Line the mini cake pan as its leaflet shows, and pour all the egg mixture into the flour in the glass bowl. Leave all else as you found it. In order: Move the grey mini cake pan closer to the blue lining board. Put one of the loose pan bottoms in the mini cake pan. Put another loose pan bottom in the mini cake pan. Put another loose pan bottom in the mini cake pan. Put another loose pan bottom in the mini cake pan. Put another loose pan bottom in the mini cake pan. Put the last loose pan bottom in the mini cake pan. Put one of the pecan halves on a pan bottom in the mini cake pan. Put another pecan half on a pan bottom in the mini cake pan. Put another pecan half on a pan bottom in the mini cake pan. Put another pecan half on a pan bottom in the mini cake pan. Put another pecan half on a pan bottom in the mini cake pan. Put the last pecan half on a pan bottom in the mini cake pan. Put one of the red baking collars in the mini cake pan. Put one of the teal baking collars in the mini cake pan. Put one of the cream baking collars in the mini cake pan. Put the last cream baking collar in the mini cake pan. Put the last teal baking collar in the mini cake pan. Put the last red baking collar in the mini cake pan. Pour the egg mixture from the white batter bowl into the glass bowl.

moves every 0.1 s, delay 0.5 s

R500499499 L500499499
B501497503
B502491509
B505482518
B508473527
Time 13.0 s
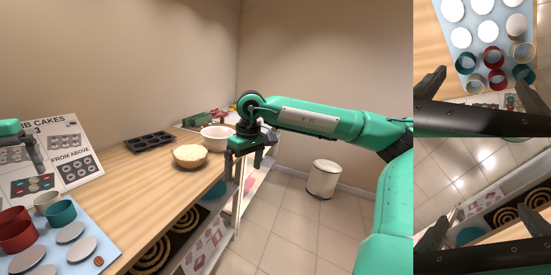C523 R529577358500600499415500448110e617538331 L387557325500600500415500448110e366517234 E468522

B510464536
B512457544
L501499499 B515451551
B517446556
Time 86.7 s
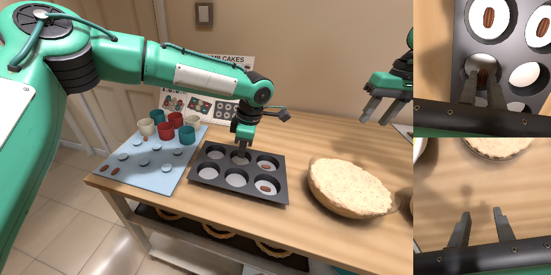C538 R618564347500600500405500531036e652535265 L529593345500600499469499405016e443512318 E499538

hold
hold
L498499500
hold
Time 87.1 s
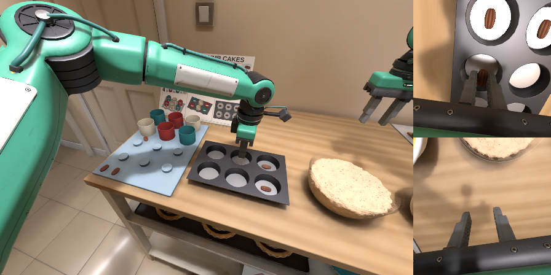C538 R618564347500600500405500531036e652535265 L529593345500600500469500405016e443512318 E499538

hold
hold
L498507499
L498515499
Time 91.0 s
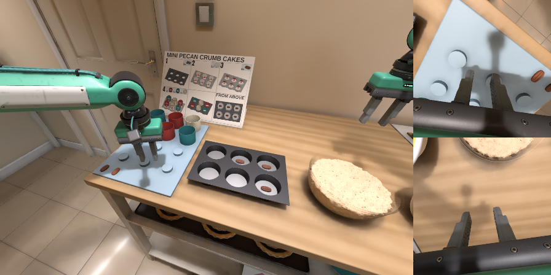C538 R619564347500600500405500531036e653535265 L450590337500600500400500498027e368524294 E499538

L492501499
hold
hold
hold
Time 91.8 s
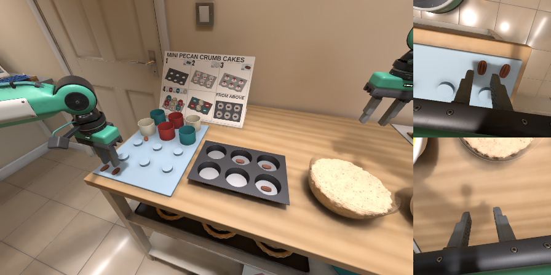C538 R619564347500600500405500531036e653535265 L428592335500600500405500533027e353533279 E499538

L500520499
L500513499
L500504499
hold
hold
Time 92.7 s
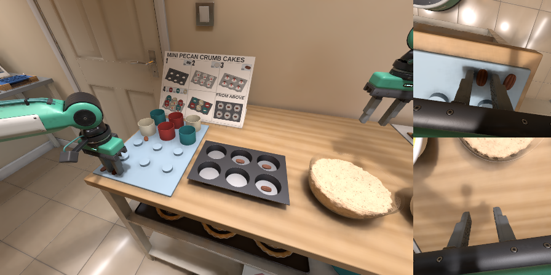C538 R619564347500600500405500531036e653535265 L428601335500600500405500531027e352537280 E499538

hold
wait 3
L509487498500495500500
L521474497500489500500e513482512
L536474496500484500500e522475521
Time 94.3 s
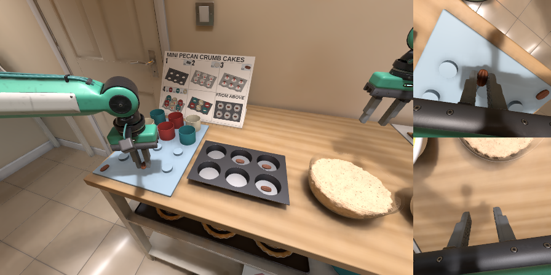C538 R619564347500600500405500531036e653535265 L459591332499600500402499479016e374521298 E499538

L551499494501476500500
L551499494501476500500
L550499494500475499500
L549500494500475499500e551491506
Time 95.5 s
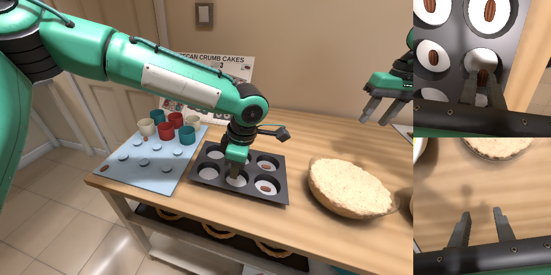C538 R618564347500600500405500531036e652535265 L522593325499600500469499405016e434505314 E499538

L500518499500501500500
L499517499
L499512499
L499506499501500500508
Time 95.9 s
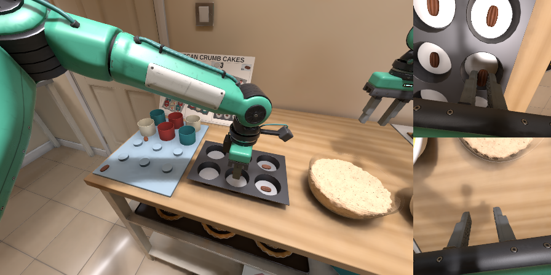C538 R618564347500600500405500531036e653535265 L522594325500600500469500405016e435506315 E499538

hold
hold
hold
hold
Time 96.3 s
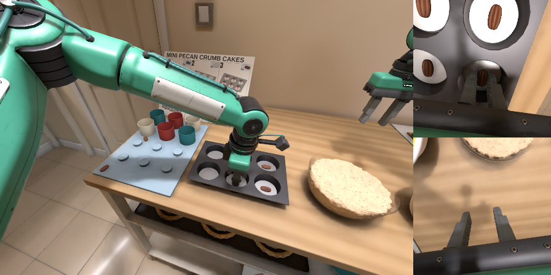C538 R618564347500600500405500531036e653535265 L522601325500600499469499405016e437509317 E499538

hold
L498481500
L494464502500502500500
L483461508500508500500e478490492
L472468515500513500509e470496495
L463480522500517500500e464505499
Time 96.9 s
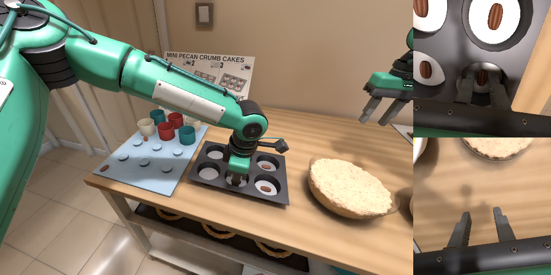C538 R618564347500600500405500531036e653535265 L522602325500600500469500405024e437509317 E499538

L458492525499519500500e462512502
L456499526499520500500e462516501
L456499525500520500500
L456499525501520500500
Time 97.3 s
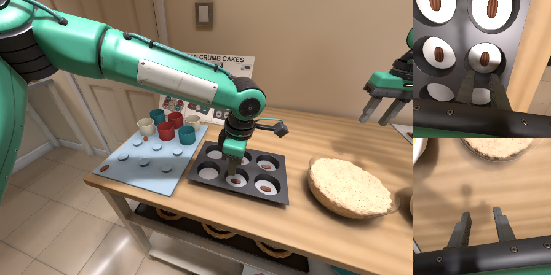C538 R618564347500600500405500531036e652535265 L516587329500600501458500409033e427505313 E499538

L456499525500521500500
L456500526500521501500e470515496
L456500526500520501500e473513495
L456499525500520500500e474514494
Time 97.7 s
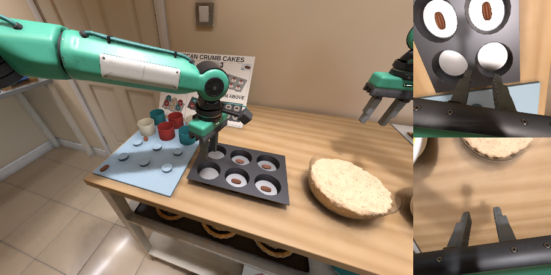C538 R618564347500600500405500531036e653535265 L497585341501600500433500426033e409511313 E499538

L456499526500521500500e476515494
L456499526501521500500e479514494
L457499526501520500500
L456500525500520501500
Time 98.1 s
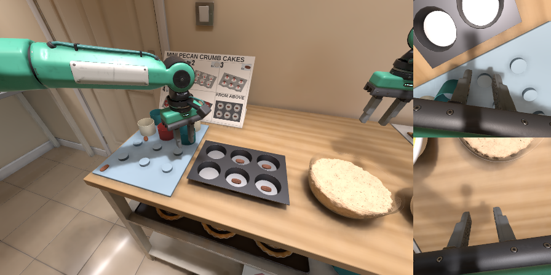C538 R619564347500600500405500531036e653535264 L478585353500600500413500450033e395518311 E499538

L457500525500520500500
L460502524500519500500e489511497
L465504520500517500500e493508498
L479503511501510501500e496506500
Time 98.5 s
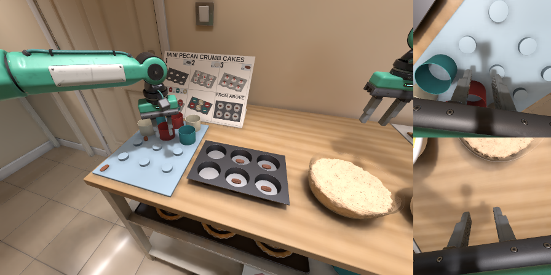C538 R619564347500600500405500531036e653535265 L457585366501600500401501483033e384524308 E499538

L492501503501503501500e499504501
Le502499501
hold
hold
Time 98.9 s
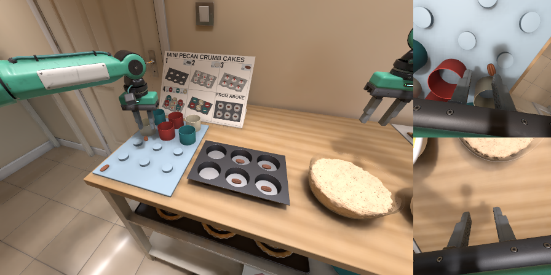C538 R619564347500600500405500531036e653535264 L442586376501600499400501508033e379529306 E499538

L499512500500499500500
L499526500
L498533500
L499531499
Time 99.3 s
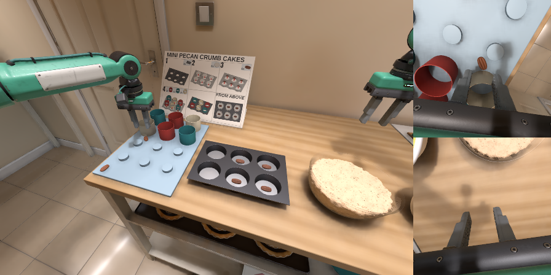C538 R619564347500600500405500531036e653535264 L440586377500600500401500511033e378529306 E499538

L500519498
L500507499
hold
hold
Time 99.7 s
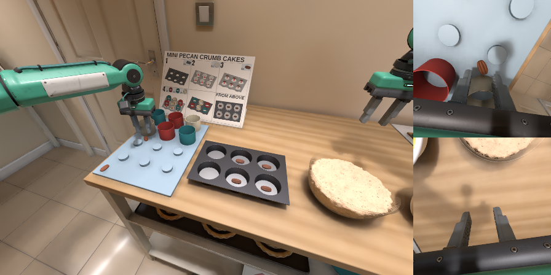C538 R619564347500600500405500531036e653535264 L440596377500600500400500510033e378533307 E499538

L499500499500500500482
hold
hold
hold
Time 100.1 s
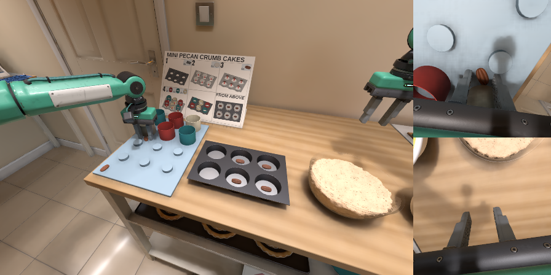C538 R619564347500600500405500531036e653535265 L440601377500600500400500510033e377536308 E499538

hold
hold
L501482499500498500500e504491500
L506465497500496500500e506484499
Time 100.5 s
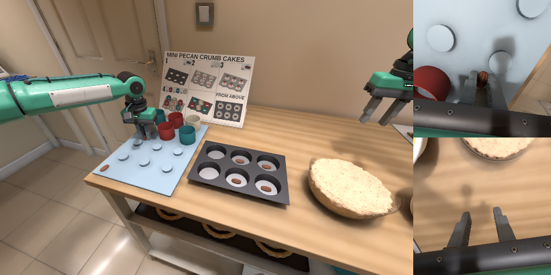C538 R619564347500600500405500531036e653535265 L440601377500600500400500510016e377536307 E499538

L518461492500490500500e511480501
L531469487500482500500e517481505
L541481485500477500500e522483508
L546492483500474500500e524487510
L547498482500473500500e527488511
L547499482500472500500e529488511
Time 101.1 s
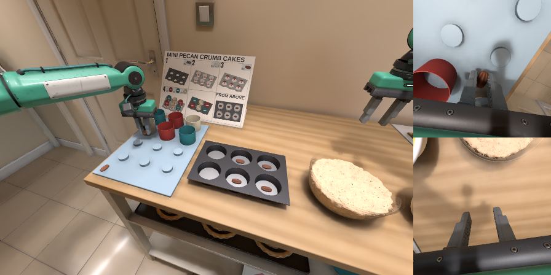C538 R619564347500600500405500531036e653535264 L444590375500600500400500502016e380530307 E499538

L548499481500472500500e531489511
L548499481501472499500e532489510
L547500482501472499500e534488509
L547500482500473500500e537488508
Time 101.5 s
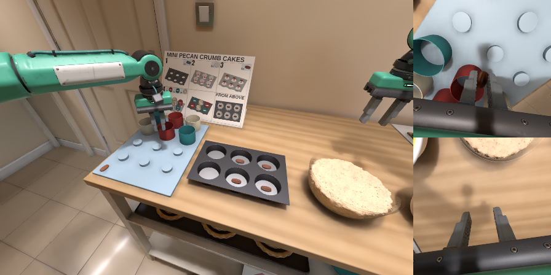C538 R619564347500600500405500531036e653535264 L463585368500600500407500464016e390523310 E499538

L547501482500473500500e539490507
L545504482500473499500e539492506
L537514485500478499500
L527521489500484499500
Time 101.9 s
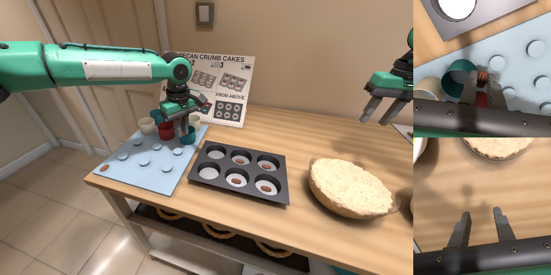C538 R619564347500600500405500531036e653535264 L485585361500600500430500428016e404517314 E499538

L514516494500491500500
hold
hold
hold
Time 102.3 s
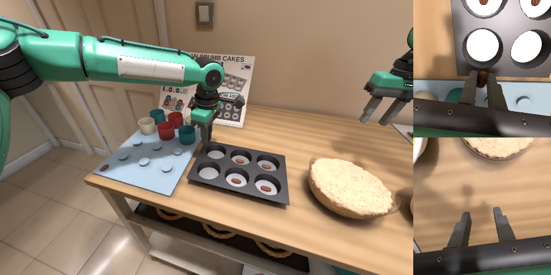C538 R618564347500600500405500531036e652535265 L504588353500600500462500408016e420513317 E499538

hold
hold
L501507500501500499500
L503515500
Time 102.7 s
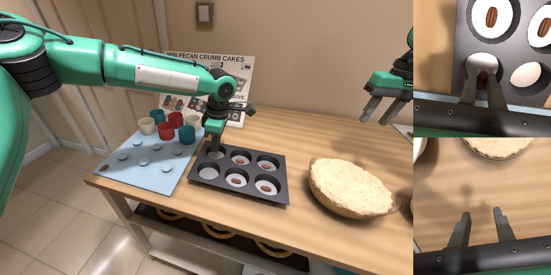C538 R618564347500600500405500531036e653535265 L508592352499600500470499405016e424514318 E499538

L502519499
L500518499
L499513499
L499506499500500500508
hold
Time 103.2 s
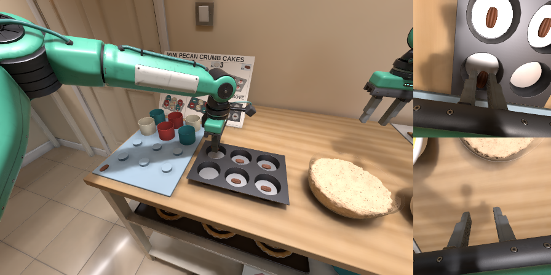C538 R618564347500600500405500531036e653535265 L508595352500600500469500405016e424516319 E499538

hold
hold
hold
hold
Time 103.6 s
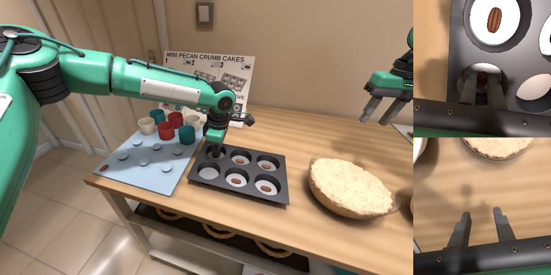C538 R618564347500600500405500531036e653535264 L509602352500600500469500405016e425519321 E499538

L496481499500502500500e498491496
L491465498500505500500e491484491
L475468494500514500500e474489490
L458482492500523500503e459499490
L448492492500527500500e451505489
L446498491499528500500e450509488
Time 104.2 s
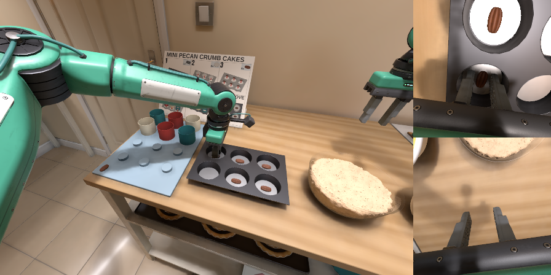C538 R618564347500600500405500531036e653535264 L509601352500600500469500405024e424517320 E499538

L447500491499528500500e451512486
L447500491500529500500e451513482
L447499491500529500500e455513480
L447499490499528501500e455514477
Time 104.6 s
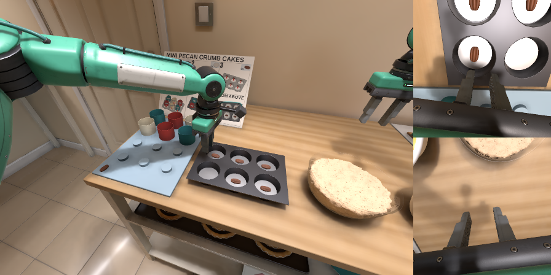C538 R618564347500600500405500531036e653535265 L495590350500600501446501416027e407514315 E499538

L447500491500528501500e457516475
L447500491500529500500e458517472
L447500491499529500500e461516470
L447500490499529501500
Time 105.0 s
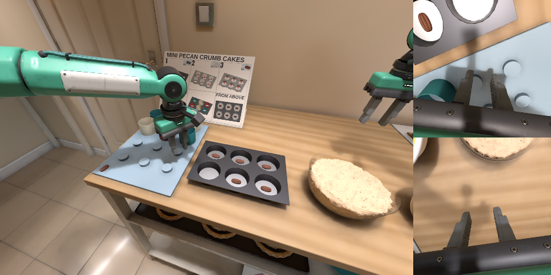C538 R619564347500600500405500531036e653535264 L472590347501600501415501447027e385520306 E499538

L447499491500529501500
L447500491500528500500
L451503492500526500500e474517468
L458505493500523501500e481513473
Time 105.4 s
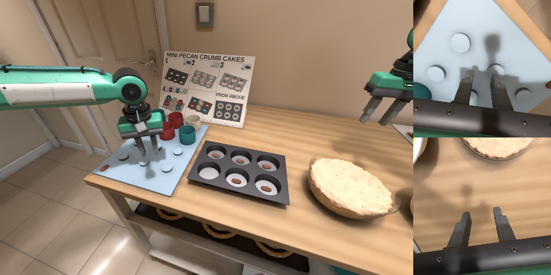C538 R619564347500600500405500531036e653535265 L449590343501600500401501488027e366527293 E499538

L475502496500514501500
L492500498
hold
hold
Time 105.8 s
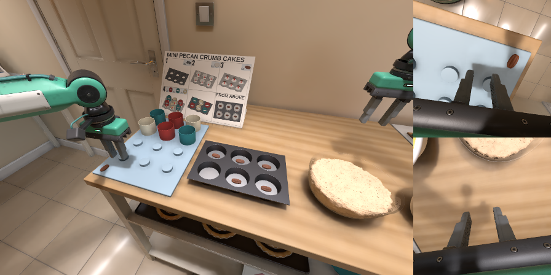C538 R619564347500600500405500531036e653535265 L426590340501600500405501531027e352535278 E499538

L500500499500500500500
hold
L499504499
L499512499500498500500
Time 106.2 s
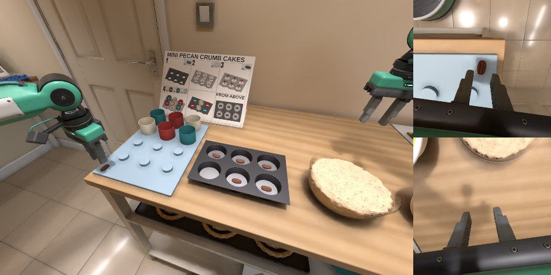C538 R619564347500600500405500531036e653535265 L417591339500600500412500547027e349537274 E499538

L500518499
L500521499
L500517499
L499508499
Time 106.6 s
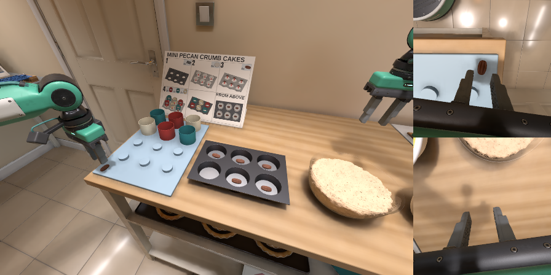C538 R619564347500600500405500531036e653535265 L417592339500600500412500547027e349538274 E499538

L500502499
hold
hold
L500501499500500500487
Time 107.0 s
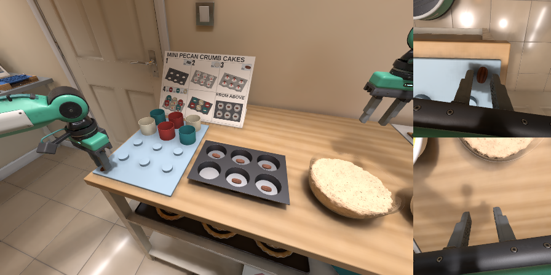C538 R619564347500600500405500531036e653535265 L417600338500600500411500545027e349541275 E499538

hold
hold
hold
hold
hold
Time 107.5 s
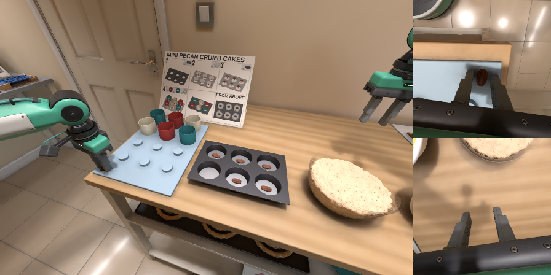C538 R619564347500600500405500531036e653535265 L417601339500600500411500545027e349541275 E499538

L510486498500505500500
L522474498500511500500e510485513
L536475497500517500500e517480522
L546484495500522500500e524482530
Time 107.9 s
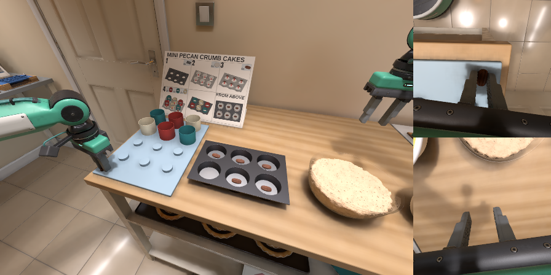C538 R619564347500600500405500531036e653535265 L417601339500600500411500545016e349541275 E499538

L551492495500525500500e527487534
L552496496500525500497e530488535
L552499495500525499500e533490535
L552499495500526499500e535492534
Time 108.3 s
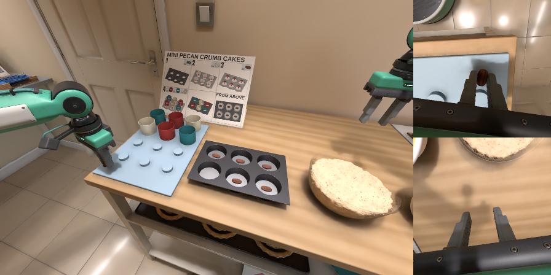C538 R619564347500600500405500531036e653535265 L426593338500600500419500558017e353536280 E499538

L552499495500526500500e538494534
L552500495500525500500e540496533
L552500495500525499500e541497530
L551499496500525499500e543498528
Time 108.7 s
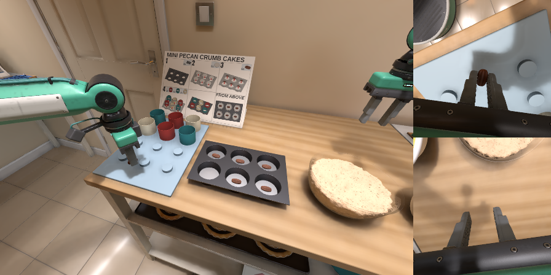C538 R619564347500600500405500531036e653535265 L449591336500600500447500585016e366530295 E499538

L551499496500525499500e545500526
L551500496500525499500e546501524
L548502495500523500500e544503521
L540504496500520500500e538504516
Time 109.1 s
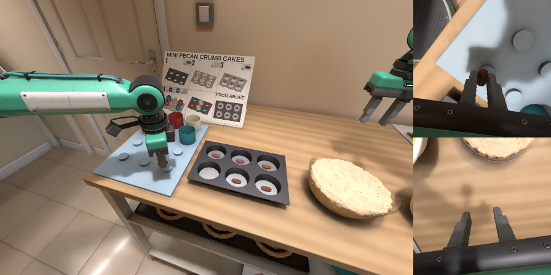C538 R619564347500600500405500531036e653535265 L473591334499600500483500599016e383527309 E499538

L523503497501512499500e522505509
hold
L499499499500500499500
hold
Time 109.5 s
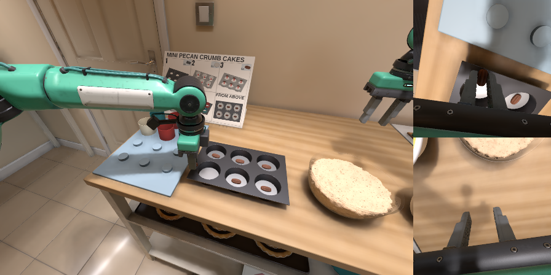C538 R619564347500600500405500531036e653535265 L495592332499600499521501598016e404527319 E499538

hold
L500507499
L500514498500499500500
L500518498
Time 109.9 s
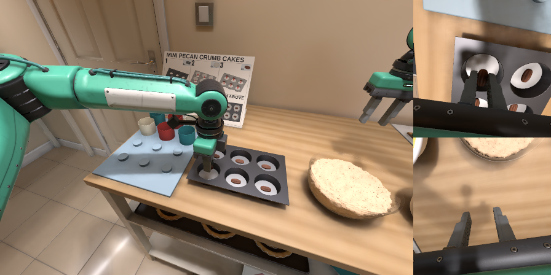C538 R618564347500600500405500531036e653535265 L502593332500600500531500595016e409528321 E499538

L500517499
L499512499
L499506499501500500508
hold
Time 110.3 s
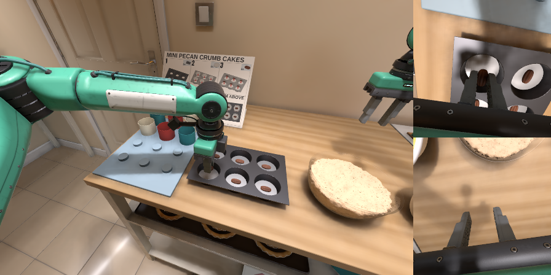C538 R618564347500600500405500531036e653535265 L502596332500600499531501595016e410530322 E499538

hold
hold
hold
hold
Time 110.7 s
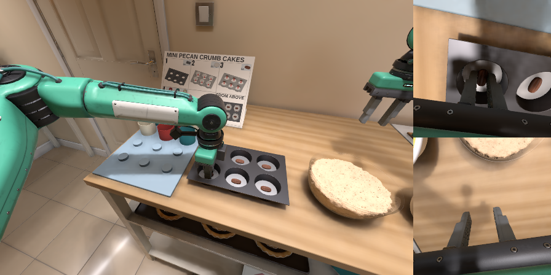C538 R618564347500600500405500531036e653535264 L502602331500600500530500595016e410533323 E499538

hold
hold
L498480500e499489496
L496461502500497500500e497480492
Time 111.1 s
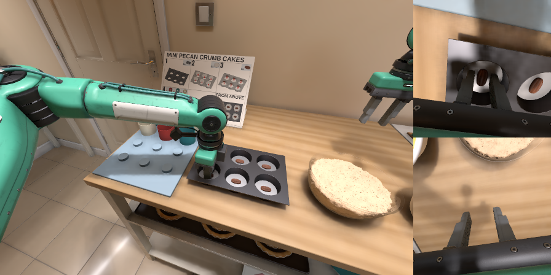C538 R618564347500600500405500531036e653535265 L502602331500600500530500595024e410533323 E499538

L489456511500489500500e492480490
L481462521500480500540e486484490
L472476531500471500540e483490490
L467490538500466500540e481498492
L465497540500464500529e483500493
L465499540500463500500e486500494
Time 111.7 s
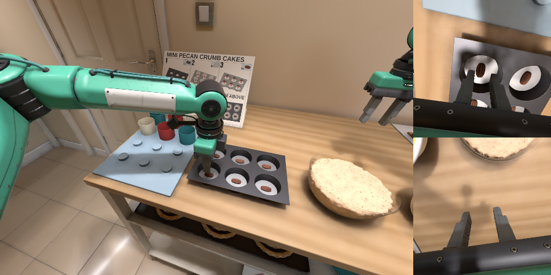C538 R618564347500600500405500531036e653535265 L499587335500600500519500598024e408526320 E499538

L465499540501463500500e489502496
L465499540501463500500e491502497
L464500540500463500500e494502498
L465500539500464500500e498503500
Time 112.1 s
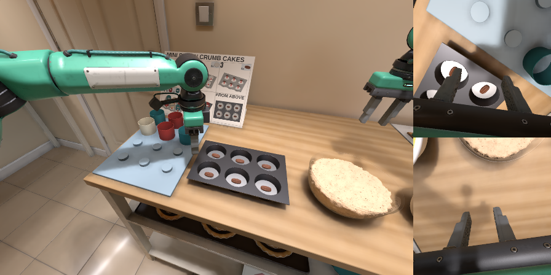C538 R618564347500600500405500531036e653535265 L487583350500600499474501597074e400523316 E499538

L468502537501466501500e501504502
L472504532501470501500e502505503
L483503518501483500500
L493501505501495500500
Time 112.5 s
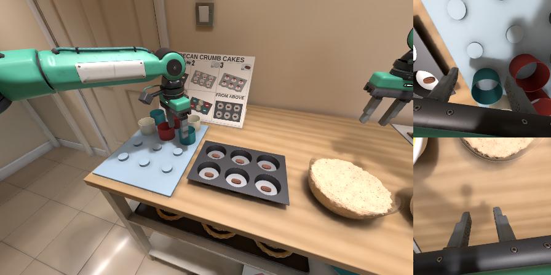C538 R619564347500600500405500531036e653535264 L472583368500600499426501567074e395524314 E499538

hold
hold
L500499499
L500499499500500500500
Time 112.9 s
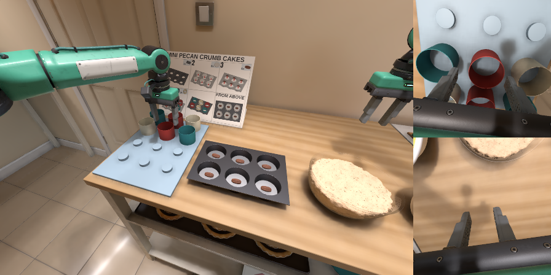C538 R619564347500600500405500531036e653535264 L460584382500600499405501531074e395525314 E499538

L499503499
L499511499
L499516499
L499517499
L499514498
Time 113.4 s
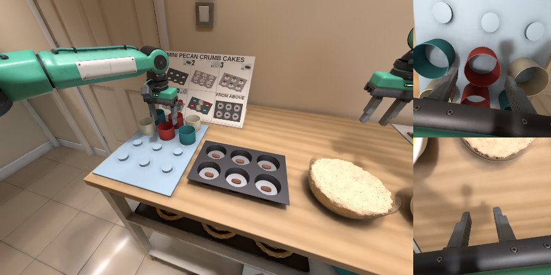C538 R619564347500600500405500531036e653535264 L460584382500600500405500531074e395525314 E499538

L499509498
L499503499
hold
L499499499500500500486
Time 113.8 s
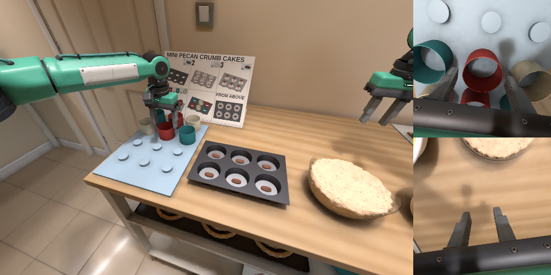C538 R619564347500600500405500531036e653535264 L460590382500600500405500531074e394528315 E499538

hold
hold
hold
hold
